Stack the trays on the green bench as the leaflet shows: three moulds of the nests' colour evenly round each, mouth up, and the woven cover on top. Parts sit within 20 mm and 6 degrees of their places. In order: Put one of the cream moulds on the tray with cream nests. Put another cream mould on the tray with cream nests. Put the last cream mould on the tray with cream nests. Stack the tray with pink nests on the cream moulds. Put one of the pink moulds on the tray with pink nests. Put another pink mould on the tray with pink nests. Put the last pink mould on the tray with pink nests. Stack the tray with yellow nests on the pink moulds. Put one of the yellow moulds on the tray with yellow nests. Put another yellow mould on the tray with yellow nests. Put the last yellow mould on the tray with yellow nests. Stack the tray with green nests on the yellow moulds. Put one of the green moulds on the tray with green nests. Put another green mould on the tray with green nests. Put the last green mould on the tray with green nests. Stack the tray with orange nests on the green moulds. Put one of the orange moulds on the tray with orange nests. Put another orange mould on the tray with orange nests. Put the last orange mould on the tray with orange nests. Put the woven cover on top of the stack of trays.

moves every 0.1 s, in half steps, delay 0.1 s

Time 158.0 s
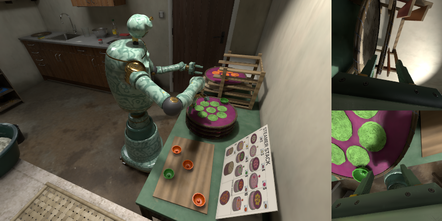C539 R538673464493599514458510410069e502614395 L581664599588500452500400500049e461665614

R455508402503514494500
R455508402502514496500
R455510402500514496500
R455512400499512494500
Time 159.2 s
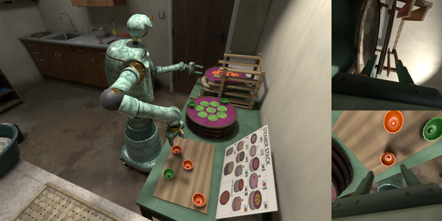C539 R509680399509599513435516426069e444588378 L581664599588500452500400500049e461665614

R456524398492512499500
R460528397490510501500
R471538404486510503500
R480548415485508507500
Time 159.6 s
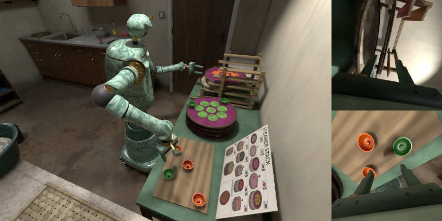C539 R501686377511599507429513431069e437585379 L581664599588500452500400500049e461665613

R493550444485506509500
R506546473487502509500
R507528493
R504510500
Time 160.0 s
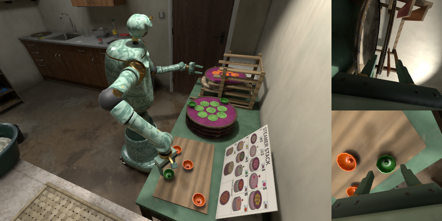C539 R499696365505600497426502433069e445589377 L581664599588500452500400500049e461665613

hold
hold
R500508500 L517500490
R500518498 L533502483
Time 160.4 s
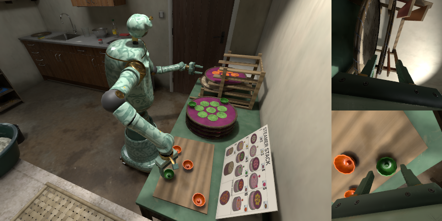C539 R499698364505600496426501433069e446590377 L581664599588500452500400500049e461665613

R500524498 L542502478
R500526500 L544502476
R500522500 L542502478
R500518500 L535502483
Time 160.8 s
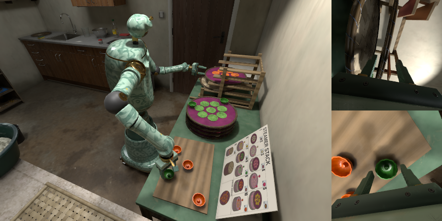C539 R499703364505600496426501433069e449593376 L589665595588500452500400500049e470664610

R500512500 L521500488
R500508500 L510498495
R500504500 L504500500
hold
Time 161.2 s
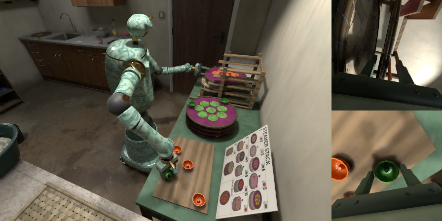C539 R499706364505600496426501433069e451594376 L594665592588500452500400500049e475663607

R498500500500500502500
R498500500500500502470 L498498500500500498460
L498498500500500498460
L498500500500500500460
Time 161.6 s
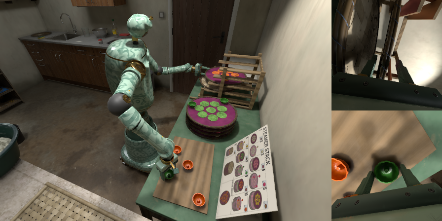C539 R499706364504600496426500433057e451595376 L595665592588500452500400500049e475663607

L500498500500500500480
hold
hold
R500496500500500500490 L498494500
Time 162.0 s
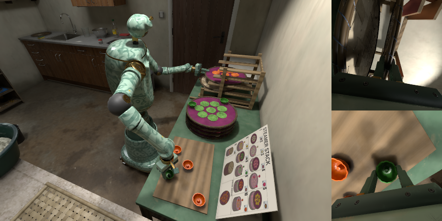C539 R499706364504600496426500433049e451594376 L595666592588501452500400500013e475663607

R496478498500500498500e480490502 L494484503498500496500
R490456497e462482503 L488476505497500494500
R480434496502500496500 L477474508
R472420497502500496500 L469478511495500492500
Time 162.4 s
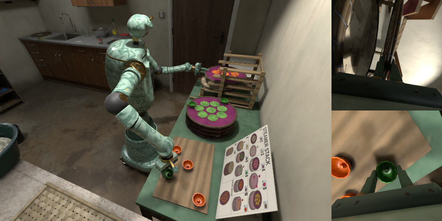C539 R499701364505600495426500433049e447592377 L594663593588500452500400500013e474663608

R485418511502498496500 L461486514
R509426529502498498500 L454492520
R538436545502496500500 L436496530
R559444557e514498499 L421496539498498496500
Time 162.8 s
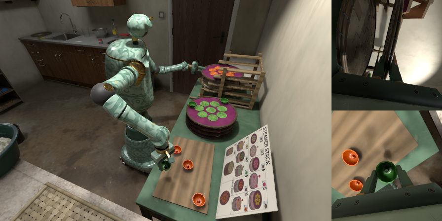C539 R496685366508600496426503432049e436583380 L586661596588498452499400501013e466664612

R570452564502496502500e527514491 L410496546
R574456563500496502500 L402494549
R578460563500496502500 L398494550500498496500
R578466563500496504500 L396498548
